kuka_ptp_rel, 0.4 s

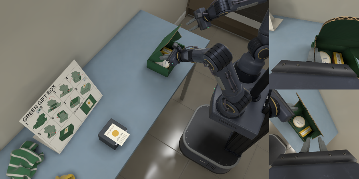R joints -31 8 3 108 -44 47 -10, 464 -79 293, 59 7 -81, 74 -46 49, 28. L joints -14 31 9 122 -123 41 127, 535 99 152, 81 2 -58, 4 -100 3, 2. Torso joints 516. Base. Camera 181 983 1284, 28 -45 -85, -85 -53 0

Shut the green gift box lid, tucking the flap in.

R: PTP_REL {A1 -1.39, A2 13.91, A3 4.05, A4 -17.44, A5 1.78, A6 13.03, A7 -23.04}
L: PTP_REL {A1 -0.07, A2 -0.09, A3 0.03, A4 0.11, A5 0.05, A6 0.09, A7 0.02}
L: GRIP(0.0)
